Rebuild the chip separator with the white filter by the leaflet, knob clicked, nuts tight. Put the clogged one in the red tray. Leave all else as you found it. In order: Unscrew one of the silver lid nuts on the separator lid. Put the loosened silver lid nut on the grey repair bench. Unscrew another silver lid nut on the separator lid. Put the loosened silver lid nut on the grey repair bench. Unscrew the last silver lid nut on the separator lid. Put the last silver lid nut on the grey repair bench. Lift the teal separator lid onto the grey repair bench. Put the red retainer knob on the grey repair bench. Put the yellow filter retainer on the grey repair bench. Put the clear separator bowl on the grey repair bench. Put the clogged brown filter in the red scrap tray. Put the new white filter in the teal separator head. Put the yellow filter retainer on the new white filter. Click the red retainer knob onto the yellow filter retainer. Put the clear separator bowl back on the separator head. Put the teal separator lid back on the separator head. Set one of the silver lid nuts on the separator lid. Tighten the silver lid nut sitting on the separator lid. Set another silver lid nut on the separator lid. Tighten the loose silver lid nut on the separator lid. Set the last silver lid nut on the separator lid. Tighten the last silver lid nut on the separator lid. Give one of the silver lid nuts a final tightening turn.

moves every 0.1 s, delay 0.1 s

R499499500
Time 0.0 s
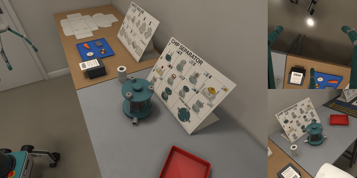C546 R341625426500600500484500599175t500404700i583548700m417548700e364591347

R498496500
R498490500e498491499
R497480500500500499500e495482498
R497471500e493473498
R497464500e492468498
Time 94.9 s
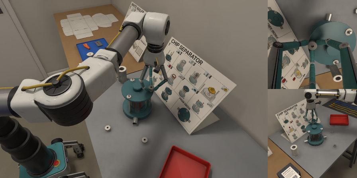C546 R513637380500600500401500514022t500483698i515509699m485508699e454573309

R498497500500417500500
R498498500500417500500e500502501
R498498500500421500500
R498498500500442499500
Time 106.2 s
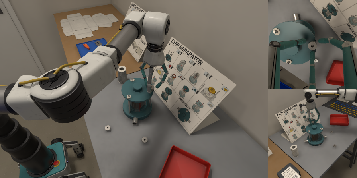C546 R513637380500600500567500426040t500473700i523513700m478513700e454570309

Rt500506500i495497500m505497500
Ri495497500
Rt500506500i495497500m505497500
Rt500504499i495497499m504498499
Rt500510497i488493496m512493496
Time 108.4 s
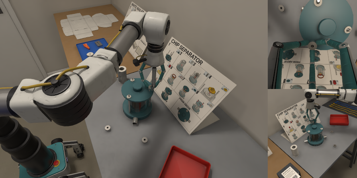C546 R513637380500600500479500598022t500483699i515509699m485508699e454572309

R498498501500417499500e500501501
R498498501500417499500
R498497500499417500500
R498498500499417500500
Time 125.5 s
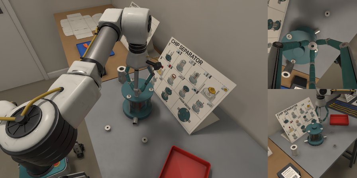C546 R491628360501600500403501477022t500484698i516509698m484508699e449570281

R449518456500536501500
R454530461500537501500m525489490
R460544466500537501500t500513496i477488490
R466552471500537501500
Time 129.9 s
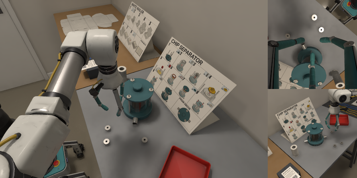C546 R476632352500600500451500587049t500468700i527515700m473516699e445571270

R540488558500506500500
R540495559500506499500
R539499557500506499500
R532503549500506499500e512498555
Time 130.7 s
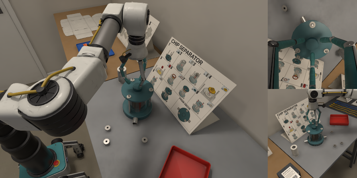C546 R497630382499600499462500592049t500468700i527515700m473516699e453569302

R499499501501501499500
hold
hold
R499508501
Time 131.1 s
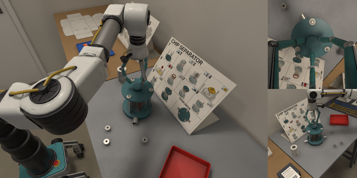C546 R497631382500600500462500593049t500468700i527515700m473516699e453569301

R499516501
R499521501
R499519501
R498513501
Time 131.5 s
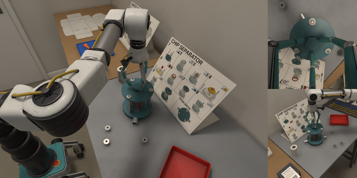C546 R497636382500600500462500593049t500468700i527515700m473516699e454572301

hold
hold
hold
hold
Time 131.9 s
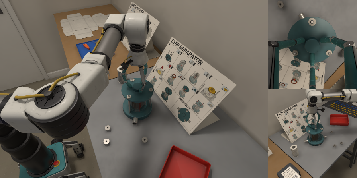C546 R497638382500600500462500593049t500469700i527515700m473516699e454573301

Rt500504500i497499500m502499501
Rt500506500i495497500m504498501
Rm504497500
Rt500505499i495497499m506496499
Rt500513496i484491495m515491495
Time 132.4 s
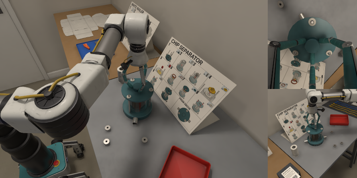C546 R497638382500600500462500593041t500473700i523514700m477514700e454573301

Rt500521493i475485490m524486491
R499498501t500512496i486491495m514492495
R499495501t500509497i489492496m511493496
R499492501t500511498i487491496m513492496
R499489501t500516495i480488493m519489493
R498487500t500522494i473484490m526485490
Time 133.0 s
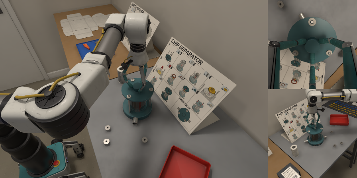C546 R497637382500600500462500593038t500474699i522513699m478513699e454572301

R498487500t500521493i475484490m525485490
R498486501t500519494
R498486501t500518495i477485491m523486491
R498486501i476484491m523485491
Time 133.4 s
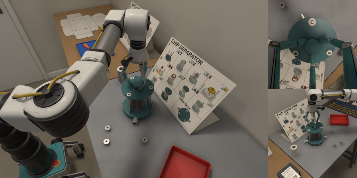C546 R497634382500600500462500593037t500475698i522513699m478513699e454571301

R498484500t500519495
R498483500
R498485500
hold
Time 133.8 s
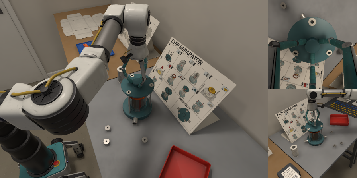C546 R497630382500600500462500593038t500475699i522513699m478513699e453569302

Rt500518495i478485491m522486492
hold
hold
R485494508
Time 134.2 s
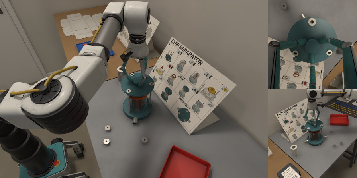C546 R497629382500600500462500593038t500475699i522513699m478513699e453569302

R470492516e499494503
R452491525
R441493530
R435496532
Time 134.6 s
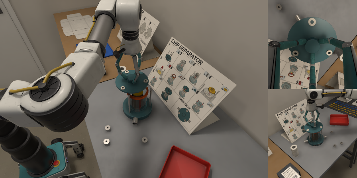C546 R486627388500600500462500593038t500475699i522513699m478513699e453567303

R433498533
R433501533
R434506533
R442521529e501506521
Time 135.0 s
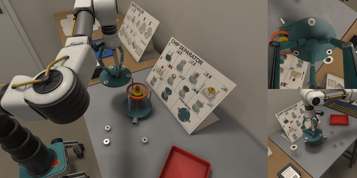C546 R466628399501600500462500593037t500475699i522513699m479514699e454567308

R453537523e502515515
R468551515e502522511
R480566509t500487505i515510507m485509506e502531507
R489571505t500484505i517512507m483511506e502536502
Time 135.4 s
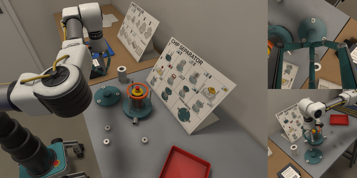C546 R454645405500600500463500593016t500483698i512506697m488507697e454572313

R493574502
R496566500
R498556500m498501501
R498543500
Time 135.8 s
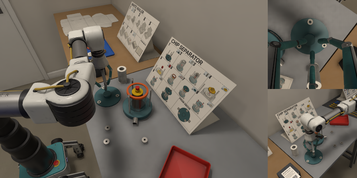C546 R453664405500600500463500593036t500475699i522512699m479512699e454584314

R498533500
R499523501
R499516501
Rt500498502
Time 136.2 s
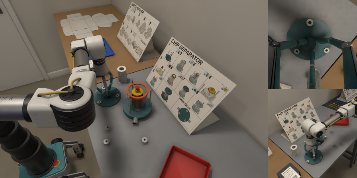C546 R453670405501600500463501593036t500476698i522512699m478513700e454588314

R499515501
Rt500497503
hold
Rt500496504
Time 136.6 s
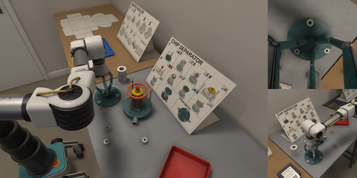C546 R453670405502600499463502593036t500477697i522512699m478513700e454588316

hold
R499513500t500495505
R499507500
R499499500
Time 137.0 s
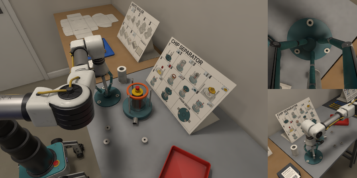C546 R453670405502600498463502593036t500476699i522512699m478513700e454588316

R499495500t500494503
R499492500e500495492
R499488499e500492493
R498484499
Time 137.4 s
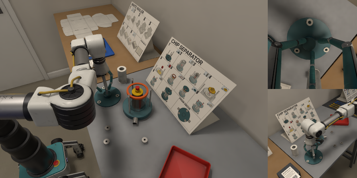C546 R453668405500600499463501593040t500471702i522512699m478513700e454586315

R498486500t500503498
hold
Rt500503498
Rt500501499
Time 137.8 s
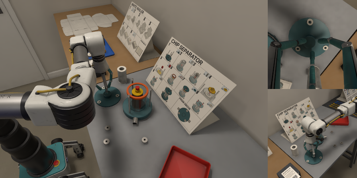C546 R453665405500600500462500593038t500474700i522512699m478513700e454584314

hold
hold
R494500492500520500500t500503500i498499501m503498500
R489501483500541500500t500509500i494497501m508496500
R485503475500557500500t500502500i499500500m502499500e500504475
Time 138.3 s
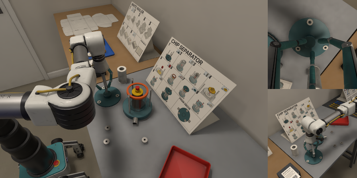C546 R452665404500600500471500596034t500476700i521512700m479512700e454585312

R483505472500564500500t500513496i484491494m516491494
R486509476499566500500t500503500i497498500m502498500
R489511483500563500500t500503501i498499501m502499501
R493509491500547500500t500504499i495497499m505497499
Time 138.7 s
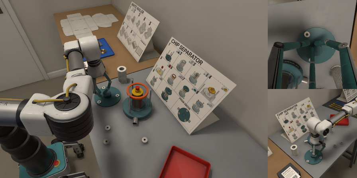C546 R448667396500600500537500593014t500486698i511507698m489506698e454587305

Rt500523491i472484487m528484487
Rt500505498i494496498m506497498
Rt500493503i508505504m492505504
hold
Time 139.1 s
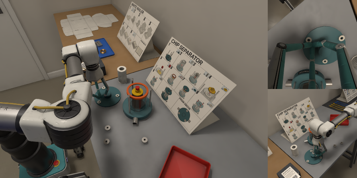C546 R447669394500600500564500576003t500491697i507503697m494503697e454589303

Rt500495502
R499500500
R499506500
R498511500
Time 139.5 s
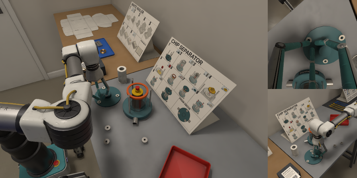C546 R447669394500600500565500576015t500486699i512507700m488507700e454589303

R498513500
R498512501
R499509501
R499506501
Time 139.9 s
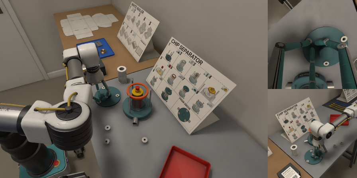C546 R447673394500600500565500576015t500486699i512507700m488507700e454592304

R499503500
R498502500
R499501499
R500500499
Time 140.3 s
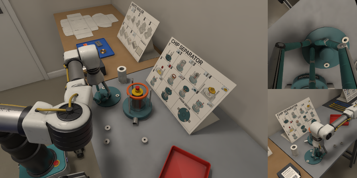C546 R447675394500600500564500576015t500486699i512507700m488507700e453592303

R501500498
R502500498t500499501
R502500498
R502500498
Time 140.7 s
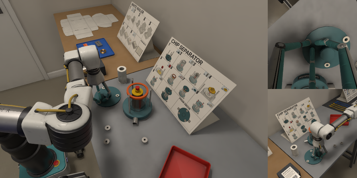C546 R447675394500600500565500576015t500486699i512507700m488507700e453592303

Rt500498501
R500499499
R499498499
R499497500
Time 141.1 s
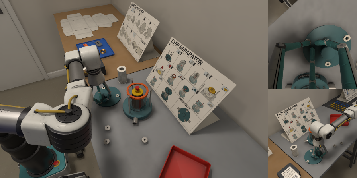C546 R448675393500600500565500576015t500486700i512507700m488507700e453592302

R499494500
R499490501t500499500
R499483501
R498478501t500501499e501486499
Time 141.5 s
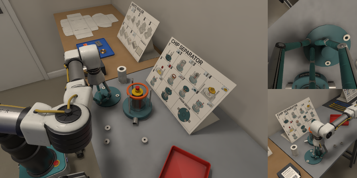C546 R448673393500600500564500576016t500485700i512507700m488507700e453591302

R498481500
hold
R499495500
hold
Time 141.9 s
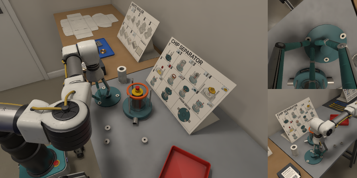C546 R448668393500600500564500576015t500486699i512507700m488507700e454588302

hold
hold
R499506501
R499512501
R499516500
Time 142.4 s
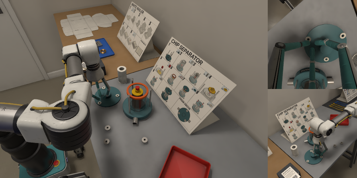C546 R448669393500600500565500576015t500486699i512507700m488507700e454589302

R499514500
R499511500
R499507501
R499504501
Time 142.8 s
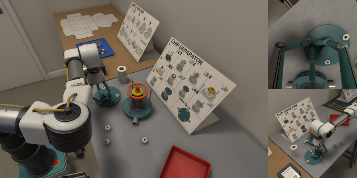C546 R448674393500600500565500576015t500486699i512507700m488507700e453591302

R499502501
R499501501
R500500502
hold
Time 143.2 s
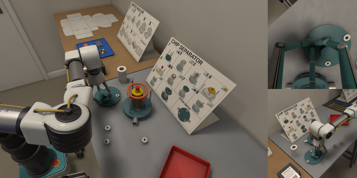C546 R448675393500600500564500576015t500486699i512507700m488507700e453591302

R500499503
R500499502
hold
hold
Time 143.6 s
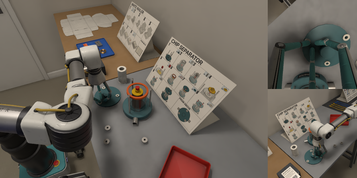C546 R449675394500600500564500576015t500486699i512507700m488507700e453591303

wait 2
Rt500500501
hold
R499498501
R499496501
R500494501
R499490500t500500499
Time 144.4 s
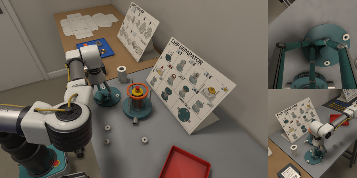C546 R449674394500600500564500576015t500486700i512507700m488507700e453591303

R499483500
R499479500
R499482501
hold
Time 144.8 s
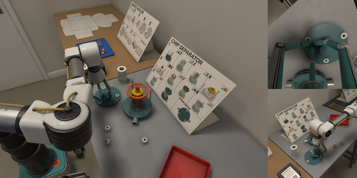C546 R449670394500600500564499576015t500486699i512507700m488507700e454589302

hold
R498497500
hold
hold
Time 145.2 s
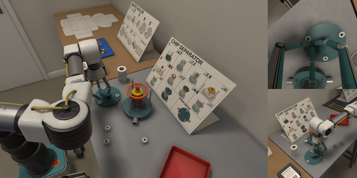C546 R449668394500600500564500576015t500486699i512507700m488507700e454588303

R499492513500499500500
R499486527499497500500
R500481543499496500500
R500482552499495500500e500490550
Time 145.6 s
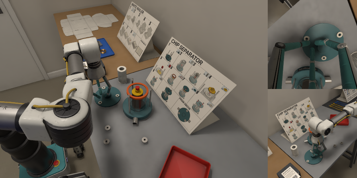C546 R449665400500600500563500578015t500486699i512507700m488507700e454587309

R499491551500495500500e499493546
R499502543500495500500e497500539
R499515528501495500500e497509525
R499522514501495500500e498512511
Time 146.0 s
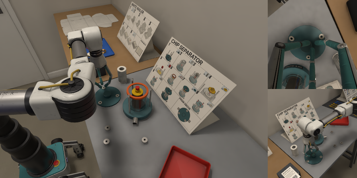C546 R449663413500600499559501581015t500486699i512507700m488507700e454586323

R499520505e499511502
Re499509500
hold
hold
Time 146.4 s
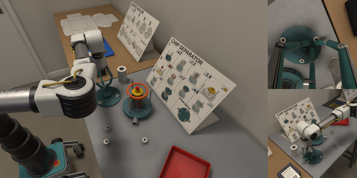C546 R449669415499600500556500583015t500486699i512507700m488507700e453589324

hold
hold
R498504501
R498509501
R498512501
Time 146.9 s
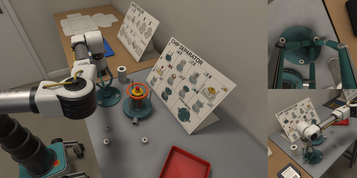C546 R449670415500600500556500583015t500486699i512507700m488507700e453590324

R499511500
R498508500
R498505500
R499503501
